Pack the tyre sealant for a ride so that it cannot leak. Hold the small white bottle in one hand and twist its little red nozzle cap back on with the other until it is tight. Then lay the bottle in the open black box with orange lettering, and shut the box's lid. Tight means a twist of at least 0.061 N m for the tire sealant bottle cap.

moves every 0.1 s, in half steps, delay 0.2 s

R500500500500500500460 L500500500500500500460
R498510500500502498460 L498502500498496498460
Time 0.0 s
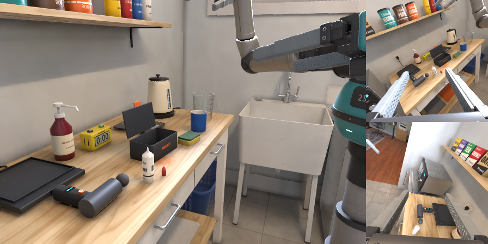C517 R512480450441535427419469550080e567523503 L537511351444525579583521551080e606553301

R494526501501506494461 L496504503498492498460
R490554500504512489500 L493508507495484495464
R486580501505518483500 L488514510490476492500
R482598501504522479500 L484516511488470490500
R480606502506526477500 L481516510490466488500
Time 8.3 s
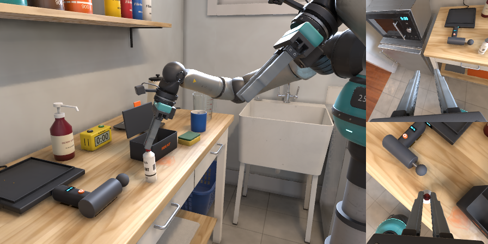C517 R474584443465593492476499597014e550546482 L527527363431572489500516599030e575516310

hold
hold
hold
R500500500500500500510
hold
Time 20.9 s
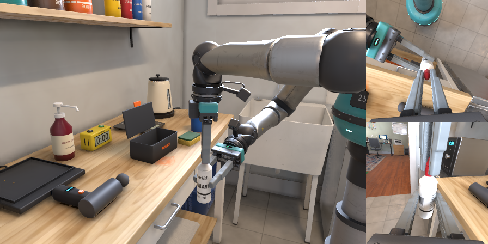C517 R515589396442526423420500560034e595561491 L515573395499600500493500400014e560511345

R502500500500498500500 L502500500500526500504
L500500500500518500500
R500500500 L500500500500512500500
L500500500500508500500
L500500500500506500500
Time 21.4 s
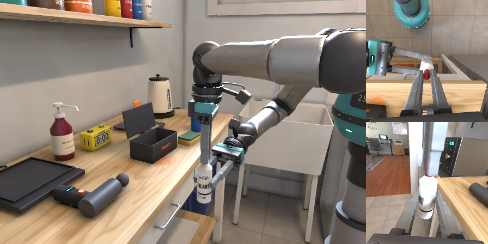C517 R515589396442526423420500560034e594561491 L515573395500600501471500404014e560511345

L500500500500506500500
hold
L500500500500502500500
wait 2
L500500500500502500510
hold
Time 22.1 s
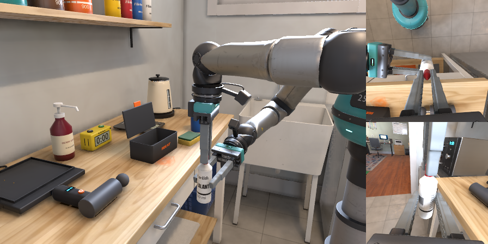C517 R515589396442526423420500560034e594561491 L515573395500600501467501406014e560511345

hold
hold
L500492500500500500516
L500476500
L502460491498500502500
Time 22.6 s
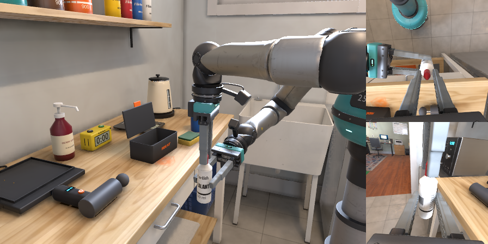C517 R515589396442526422420500560034e594561491 L515573395500600501466501406028e560510345

L508450476499500506500
R500498500504500499500 L518454456500500512500
R500496502508500497500e502502500 L528466432501500518500
R499494506515500493500e502502500 L533480415502500522500
R496494511524500489500 L538488408502500524500
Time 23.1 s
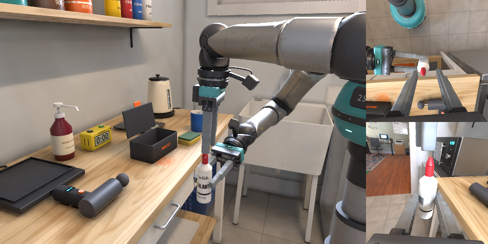C517 R515589396443528423420500560034e594561491 L518562388493600500466498406040e564504331

R495492519530500486500 L538490408500500524500
R493492528532502484500 L537492412500500522500
R490494536533502482500 L529492427499500518500
R488494543534500484500 L521496449500500512500
R485496552534500484500e438448528 L511498473501500506500
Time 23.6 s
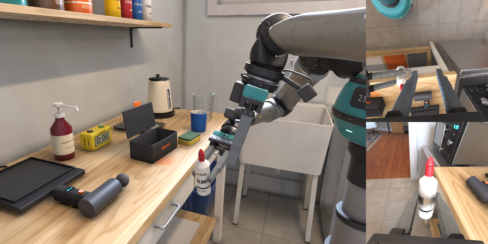C517 R513587401447553434420495560034e588560492 L528558364470595502468492406040e581503303

R481498561533500482500 L504500491500500502500
R478500569533500482500
R473498576534500484500 L500500500
R471496585534500484500
R468496593534500484500
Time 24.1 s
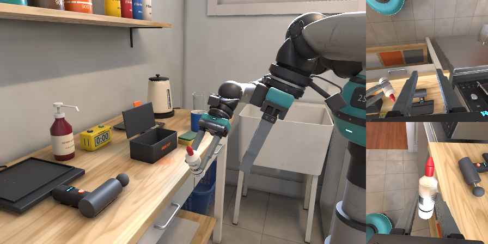C517 R508586418458578455419489557034e573543499 L530558359466594502468490406040e585503300

R467496598532500484500
R464494600532500486500
R464496604530502486500
R462496605528502487500
R463496607528500487500
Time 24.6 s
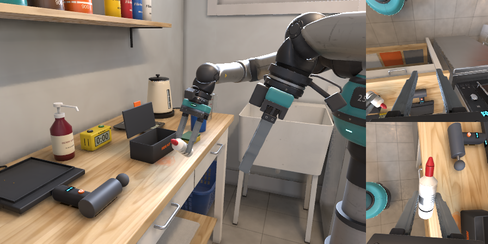C517 R499584444470594482417484554034e565526502 L530558359466594502468490406040e585503300

R459494607528500487500
R460494605526500489500
R460496603524500489500
R462498601524500489500
R465504594524500489500
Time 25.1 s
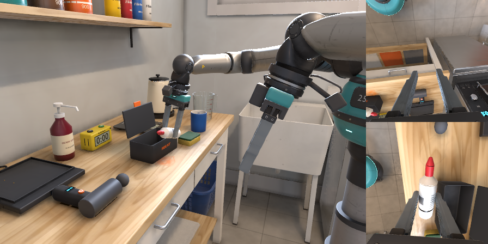C517 R488582474483598506415482550034e559526498 L530558359466594502468490406040e585503300

R465512588524500489500
R470520579523500492500
R476520559521500494500
R483516540515500495500
R490510520509500496500
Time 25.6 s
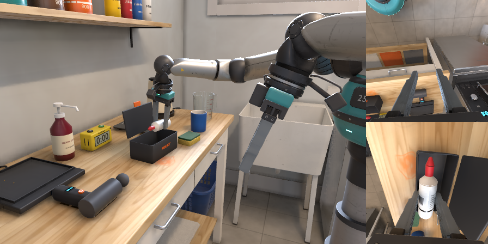C517 R480585498494596526414482547034e550532490 L530558359466594502468490406040e585503300

R496504509
hold
R500500500
hold
R500504498
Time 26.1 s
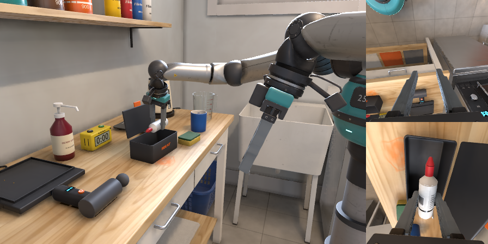C517 R478587503496595532413481546034e548532488 L530558359466594502468490406040e585503300

R500512500
R498528500
R496546503498502502500
R493562505
R491572506
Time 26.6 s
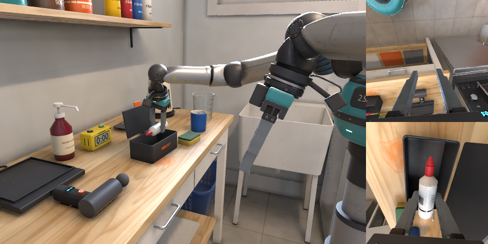C517 R478593503496595531414481546034e548534487 L530558359466594502468490406040e585503300

R489566504
R489554504
R492536503
R496520501
R498508500500500500510
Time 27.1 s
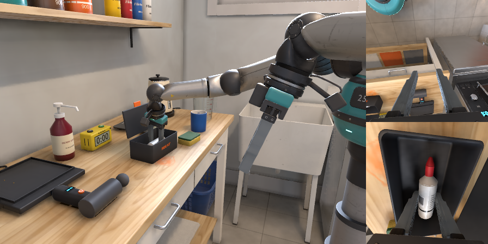C517 R476609504496595531414481547034e544540480 L530558359466594502468490406040e585503300

R498506500500500500509
hold
R500500500
R502492498
R506476497
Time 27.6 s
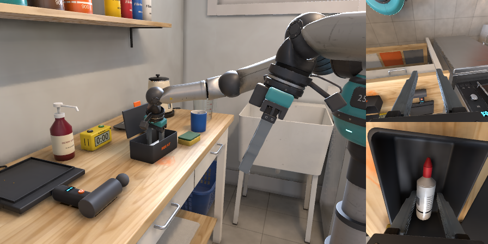C517 R475610504496595531414481547043e544540479 L530558359466594502468490406040e585503300

R510454498
R513430495e518482531
R509410492499500504519
R501400494496498511500
R491396496491496516500
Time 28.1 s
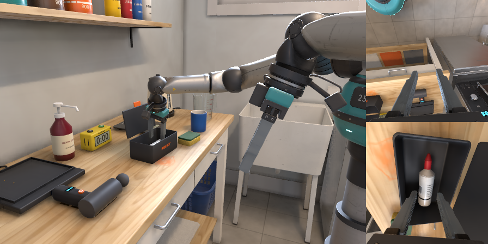C517 R477595503494595531414479547046e548536486 L530558359466594502468490406040e585503300

R483392495488494523500
R473396497487492527500
R466406502488492525500
R454430513491496518500
R439462523494498513500
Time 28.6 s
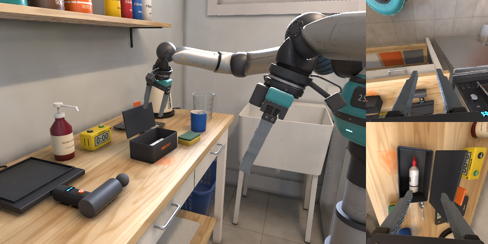C517 R472567502472594521417466544062e554524495 L530558359466594502468490406040e585503300

R442498525497498507500
R453528523
R476542513
R500544500
R526534489
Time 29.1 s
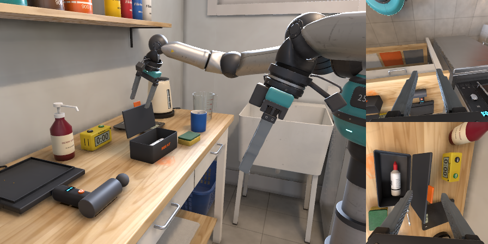C517 R459567507467593517419463545062e544526486 L530558359466594502468490406040e585503300

R547516477
R560504471
R567506465e566436559
R566514463
R568526461497500496500e539378525
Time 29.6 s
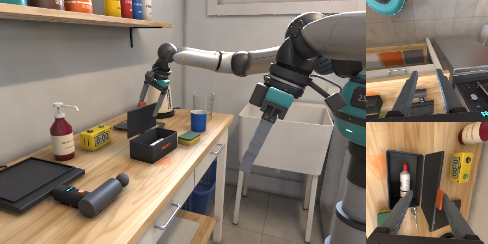C517 R471571501466592519419461544062e558521499 L530558359466594502468490406040e585503300

R564538464
R558548471498502498500
R549556477
R537560481
R526560485
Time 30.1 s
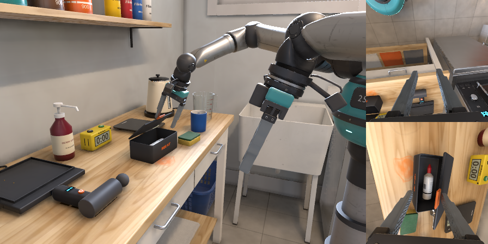C517 R487582492466592518419462544062e565499502 L530558359466594502468490406040e585503300

R517554491
R509542496
R506526497
R502512500
hold
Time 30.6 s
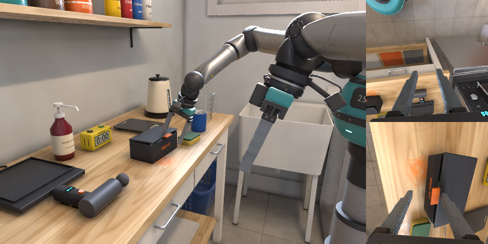C517 R491594490466592518419462544062e564504502 L530558359466594502468490406040e585503300

R502506500
hold
hold
R502508500
R502512500
R502516498
